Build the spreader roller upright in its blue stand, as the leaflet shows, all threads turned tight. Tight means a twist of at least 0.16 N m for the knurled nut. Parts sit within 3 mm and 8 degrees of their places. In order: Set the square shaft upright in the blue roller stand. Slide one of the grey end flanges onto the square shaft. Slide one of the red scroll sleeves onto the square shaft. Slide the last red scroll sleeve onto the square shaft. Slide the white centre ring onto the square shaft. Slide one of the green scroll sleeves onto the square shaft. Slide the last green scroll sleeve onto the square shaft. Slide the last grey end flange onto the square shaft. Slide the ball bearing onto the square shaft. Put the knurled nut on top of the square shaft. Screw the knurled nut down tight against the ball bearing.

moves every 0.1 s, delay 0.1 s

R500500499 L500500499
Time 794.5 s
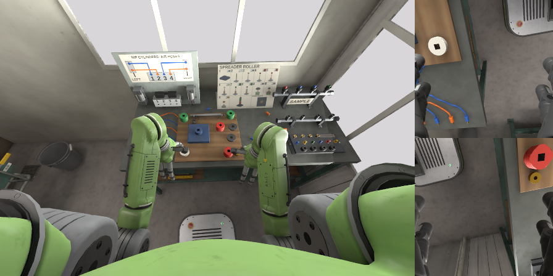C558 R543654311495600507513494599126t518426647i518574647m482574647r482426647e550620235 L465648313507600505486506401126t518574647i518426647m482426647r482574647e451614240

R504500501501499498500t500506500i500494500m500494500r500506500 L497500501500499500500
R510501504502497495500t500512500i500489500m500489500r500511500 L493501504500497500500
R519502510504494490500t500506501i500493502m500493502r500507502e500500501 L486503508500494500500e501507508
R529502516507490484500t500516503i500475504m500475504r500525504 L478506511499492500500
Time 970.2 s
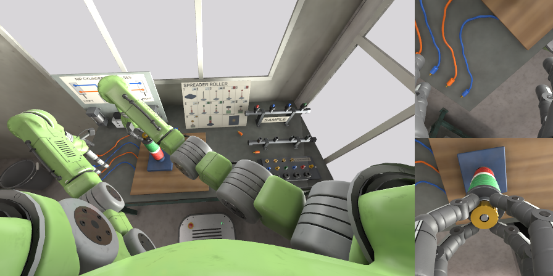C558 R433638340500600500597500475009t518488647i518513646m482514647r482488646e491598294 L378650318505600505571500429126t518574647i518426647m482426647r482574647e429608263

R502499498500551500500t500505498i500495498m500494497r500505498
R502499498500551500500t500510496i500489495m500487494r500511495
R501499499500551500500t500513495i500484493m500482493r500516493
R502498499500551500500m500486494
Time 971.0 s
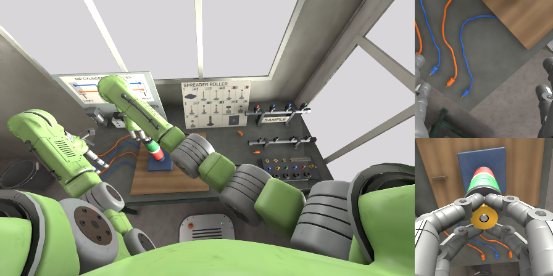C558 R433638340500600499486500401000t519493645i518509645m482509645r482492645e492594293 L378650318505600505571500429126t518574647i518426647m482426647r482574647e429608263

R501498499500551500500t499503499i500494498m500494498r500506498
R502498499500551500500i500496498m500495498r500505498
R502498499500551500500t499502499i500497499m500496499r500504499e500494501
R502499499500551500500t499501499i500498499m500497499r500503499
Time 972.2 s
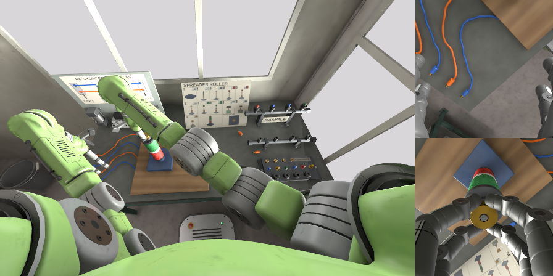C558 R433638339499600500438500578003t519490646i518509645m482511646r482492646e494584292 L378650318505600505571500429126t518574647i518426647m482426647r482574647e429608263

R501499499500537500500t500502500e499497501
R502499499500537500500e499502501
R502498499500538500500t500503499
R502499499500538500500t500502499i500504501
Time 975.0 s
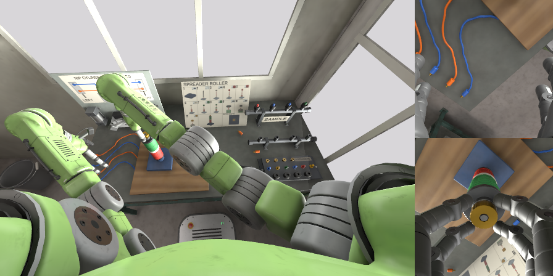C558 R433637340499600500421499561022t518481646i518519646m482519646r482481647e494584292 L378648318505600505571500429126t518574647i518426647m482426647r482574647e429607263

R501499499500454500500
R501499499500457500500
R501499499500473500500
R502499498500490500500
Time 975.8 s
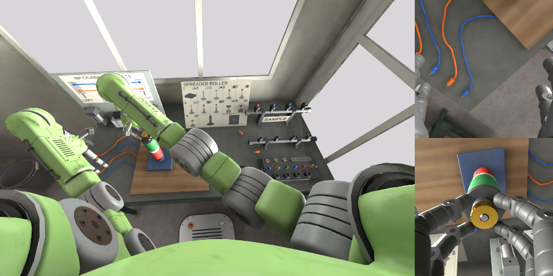C558 R433637340499600499400499507021t518481646i518518646m482519646r482481647e493586292 L378648318505600505571500429126t518574647i518426647m482426647r482574647e429607263

R501499499500510500500
R502499499500517500500t500504500i500496500m500496500r500505500
R502499499501525500500t500504500i500496500m500496500r500505500
R502499498500531500500t500504500i500496500m500496500
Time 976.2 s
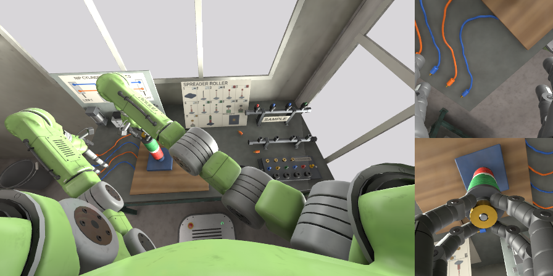C558 R433637340500600500405500532012t518486646i518514646m482514646r482487647e494585292 L378648318505600505571500429126t518574647i518426647m482426647r482574647e429607263

R501499498500534500500t500499500i500499500m500499500r500501499
R501499499500535500500t500503498i500493497m500495498r500507497e499496500
R502499499500535500500t500508497i500488495m500488495r500512495
R502499499500534500500t500511495i500487494m500485493r500514494
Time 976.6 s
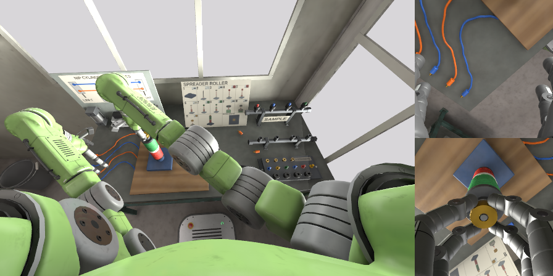C558 R433637339500600500434500575006t518488646i518510645m482511645r482492645e494582292 L378648318505600505571500429126t518574647i518426647m482426647r482574647e429607263

R501498499500534500500t500510496i500487494m500486494r500513494
R501498498500534500500t500508497i500488495r500513494
R502497498500535500500r500511495
R502499498500494500500i500491496m500488495
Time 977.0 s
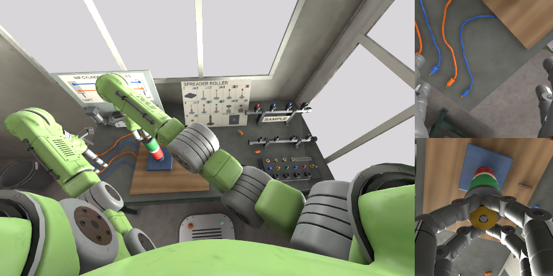C558 R433637339500600499473501596000t519491645i518505644m482509644r482495644e494579291 L379648318505600505571500429126t518574647i518426647m482426647r482574647e429607263

hold
Rt499508497i500489494m500488495r500513494
R501500499500504500500
hold
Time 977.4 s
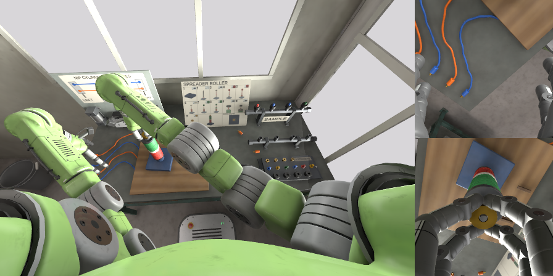C558 R433637339500600499458501591000t520493645i518507645m482507644r482494645e494580292 L378648318505600505571500429126t518574647i518426647m482426647r482574647e429607263

R502499499t499506498i500490496m500490496r500510496
Rt499505498i500491497m500492497r500508497
R502499499500505500500t499503499i500494498m500494498r500506498
R502500499500509500500t499502499i500496499m500496499r500504499
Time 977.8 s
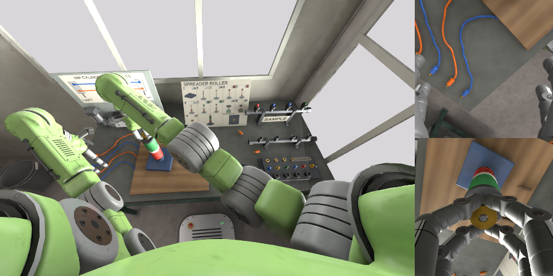C558 R433637339500600499460501592000t520492645i518507645m482507645r482494645e494579292 L378648318505600505571500429126t518574647i518426647m482426647r482574647e429607263

R502500499500511500500t499501499i500498499m500497499r500502499
R502500499500512500500t499501500i500499500m500498500r500502500
R502499499500498500500i500501501m500498500r500501501
Ri500502501r500500501
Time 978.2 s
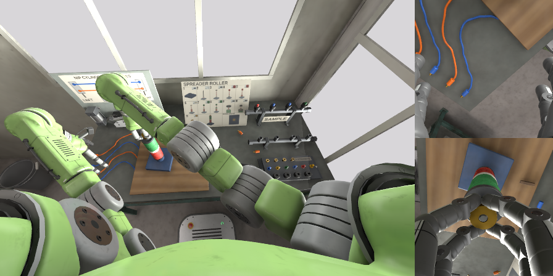C558 R433637339500600499468501595000t519491646i518506645m482509646r482494645e494578292 L378648318505600505571500429126t518574647i518426647m482426647r482574647e429607263

Ri500501500
Ri500500499r500501499
hold
Rt499501500m500498499r500501500
Rt499500500i500500501m500499500r500501500
Rt500499500i500501500m500501500r500499500
Rt500498500i500502500m500502500r500498500
Rt500497500i500503500m500503500r500497500
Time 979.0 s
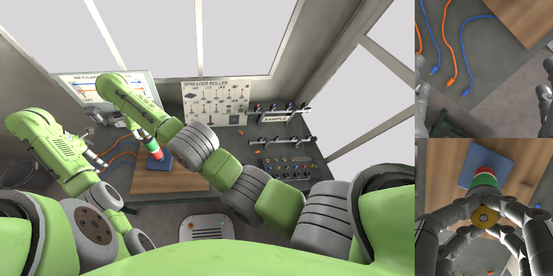C558 R433637339500600499467501594001t519490646i518507645m482510646r482494645e494578292 L378648318505600505571500429126t518574647i518426647m482426647r482574647e429607263

Rt500497500i500504501m500503500r500496501
Rt500493500i500509501m500507500r500489501
Rt499487500i500518502m500514500r500481502
Rt499484500i500528501m500517500r500472501
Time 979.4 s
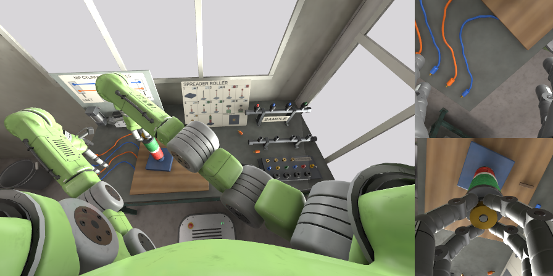C558 R433637339500600499467501594007t519485646i518508644m482515646r482492644e494578292 L379648318505600505571500429126t518574647i518426647m482426647r482574647e429607263

Rt499483500i500534500m500518500r500466500
Rt500483501i500523500m500518501r500478500
Rt500486500m500515500r500487500
Rt500491500i500504501m500510500r500496501
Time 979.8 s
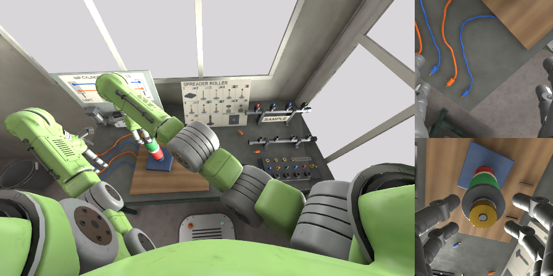C558 R433637339500600499467501594065t518461647i518543646m482538647r482457646e494578292 L378648318505600505571500429126t518574647i518426647m482426647r482574647e429607263

hold
hold
Rt500499500i500499500r500501500
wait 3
R501495498
R501491499
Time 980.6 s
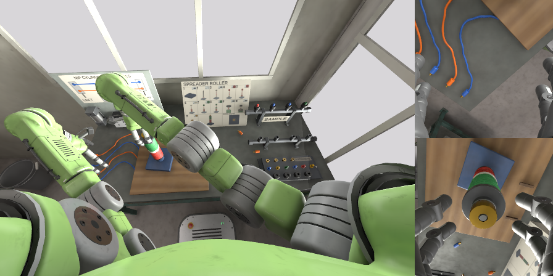C558 R433637339500600499467501595070t518457647i518543646m482543646r482457647e494578292 L378648318505600505571500429126t518574647i518426647m482426647r482574647e429607263

R503486499500500501500
R506484499500500503500
R514486501499500507500
R522490503497500511500
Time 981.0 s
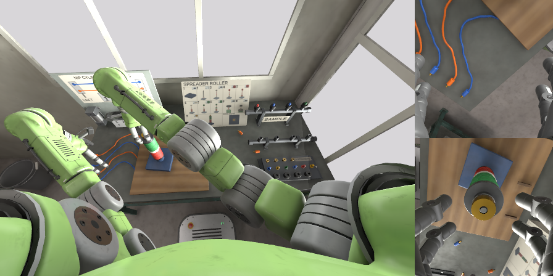C558 R434632339498600499467500594070t518457647i518543646m482543646r482457647e495576291 L379648318505600505571500429126t518574647i518426647m482426647r482574647e429607263

R529494505496500515500
R533497506496500517500
R534499506496500518500
R533499505496500518500
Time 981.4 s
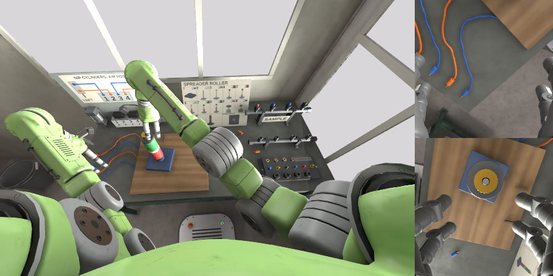C558 R446629342474596494468497595070t518457647i518543646m482543646r482457647e515586289 L378648318505600505571500429126t518574647i518426647m482426647r482574647e429607263

R531499505496500517500
R528500505496499516500
R521500504497499512500
R514500502498500507500
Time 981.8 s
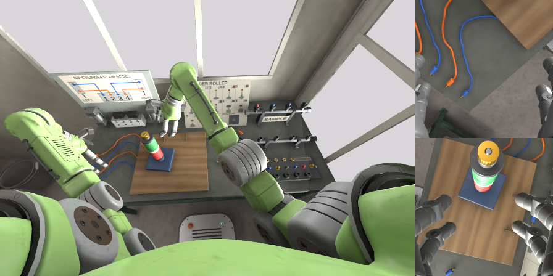C558 R457628345451586489468494595070t518457647i518543646m482543646r482457647e527592287 L378648318505600505571500429126t518574647i518426647m482426647r482574647e428607263

R507499500499500503500
hold
hold
hold
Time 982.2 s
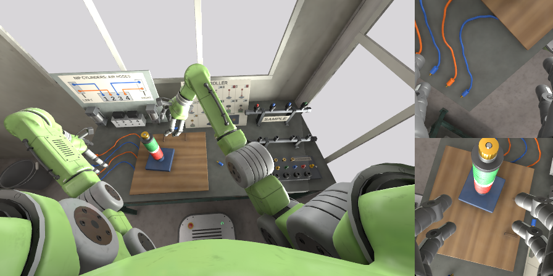C558 R460628345447584488468494595070t518457647i518543646m482543646r482457647e529593286 L378648318505600505571500429126t518574647i518426647m482426647r482574647e428607263

hold
hold
hold
hold
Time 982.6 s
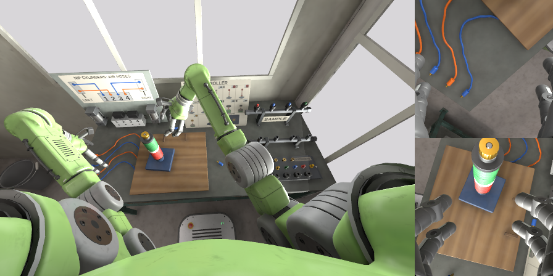C558 R460628345447584488468494595070t518457647i518543646m482543646r482457647e529593286 L378648318505600505571500429126t518574647i518426647m482426647r482574647e428607263

hold
hold
hold
hold
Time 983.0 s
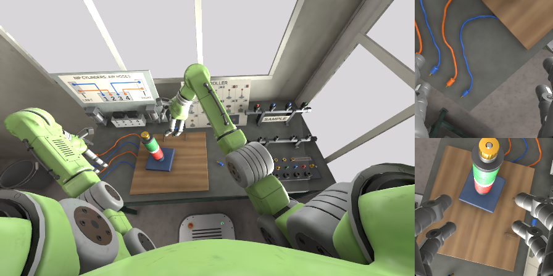C558 R460628345447584488468494595070t518457647i518543646m482543646r482457647e529593286 L378648318505600505571500429126t518574647i518426647m482426647r482574647e428607263

done
